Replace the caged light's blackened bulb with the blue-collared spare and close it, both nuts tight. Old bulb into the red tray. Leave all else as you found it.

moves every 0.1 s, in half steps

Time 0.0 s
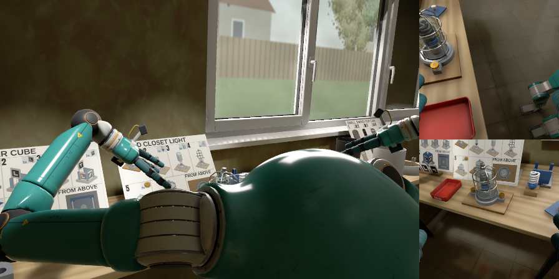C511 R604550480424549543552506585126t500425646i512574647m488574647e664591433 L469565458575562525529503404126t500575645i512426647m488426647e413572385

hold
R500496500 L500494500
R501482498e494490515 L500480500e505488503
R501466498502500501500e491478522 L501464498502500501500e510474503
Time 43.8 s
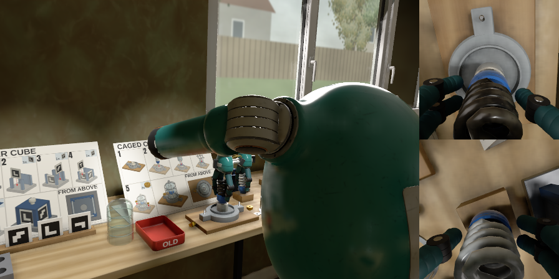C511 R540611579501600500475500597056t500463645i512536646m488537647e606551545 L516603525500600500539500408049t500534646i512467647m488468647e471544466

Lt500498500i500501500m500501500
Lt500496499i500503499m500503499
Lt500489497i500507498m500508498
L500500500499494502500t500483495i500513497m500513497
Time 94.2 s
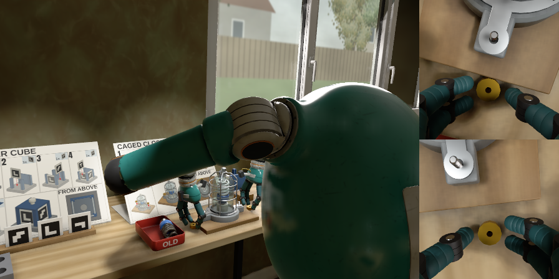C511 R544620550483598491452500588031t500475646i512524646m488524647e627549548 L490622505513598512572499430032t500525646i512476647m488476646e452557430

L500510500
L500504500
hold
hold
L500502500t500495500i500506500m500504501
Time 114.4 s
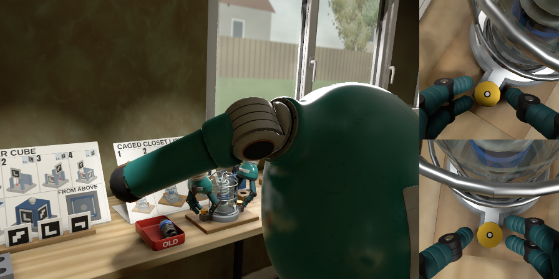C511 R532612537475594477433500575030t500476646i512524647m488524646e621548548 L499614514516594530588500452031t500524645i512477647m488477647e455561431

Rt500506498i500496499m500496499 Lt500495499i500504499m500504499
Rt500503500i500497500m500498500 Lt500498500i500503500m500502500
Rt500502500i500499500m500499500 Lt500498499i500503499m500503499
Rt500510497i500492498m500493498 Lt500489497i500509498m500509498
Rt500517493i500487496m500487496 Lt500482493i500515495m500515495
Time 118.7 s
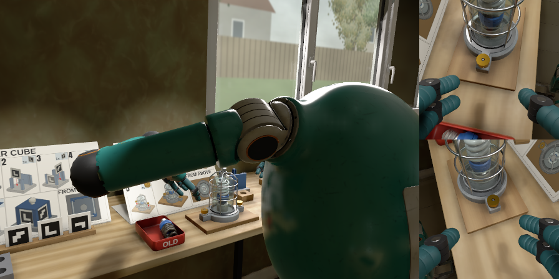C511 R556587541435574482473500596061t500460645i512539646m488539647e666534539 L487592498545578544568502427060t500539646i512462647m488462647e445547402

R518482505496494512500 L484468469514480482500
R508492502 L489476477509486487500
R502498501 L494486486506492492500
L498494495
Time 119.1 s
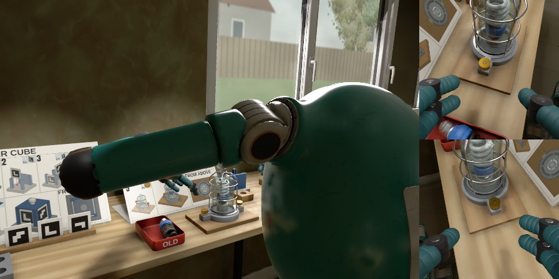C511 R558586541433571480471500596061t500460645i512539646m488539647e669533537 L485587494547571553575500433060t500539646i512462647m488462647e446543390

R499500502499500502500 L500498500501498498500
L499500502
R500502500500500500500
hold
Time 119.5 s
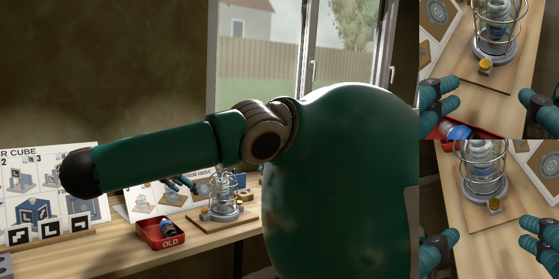C511 R558586541432571479471500596061t500460645i512539646m488539647e669533537 L485587494547571553575500434060t500539646i512462647m488462647e446543390

L500500500
hold
hold
hold
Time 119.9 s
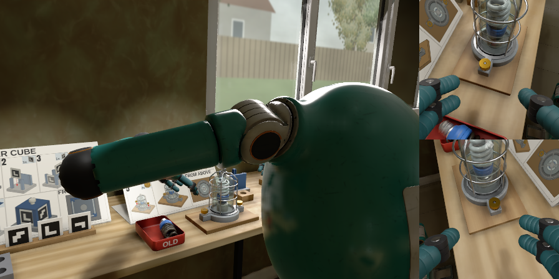C511 R558586541432571479471500596061t500460645i512539646m488539647e669533537 L485587494547571553575500434060t500539646i512462647m488462647e446543390

hold
hold
hold
hold
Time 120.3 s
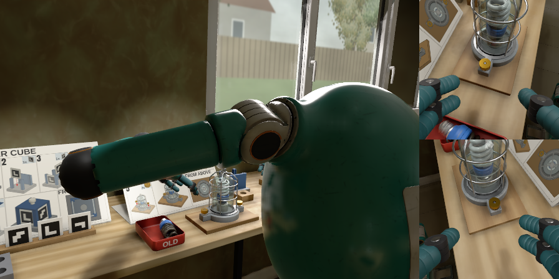C511 R558586541432571479471500596061t500460645i512539646m488539647e669533537 L485587494547571553575500434060t500539646i512462647m488462647e446543390

done
